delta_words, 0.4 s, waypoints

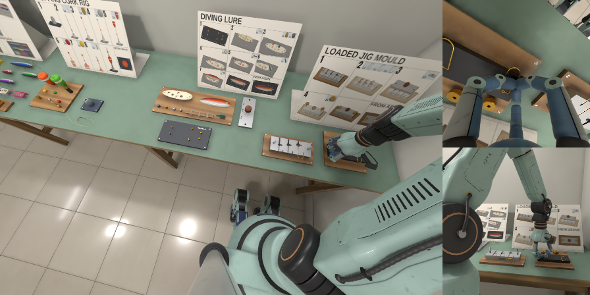R 476 600 205, 0 100 -1, -98 0 20, 0, tips 0 -9 133, 6 3 133, -7 4 133. Base. Camera 624, 0 93 36, 100 0 0

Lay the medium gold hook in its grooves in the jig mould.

R up 5t500505497i495497496m505497496 B500500500
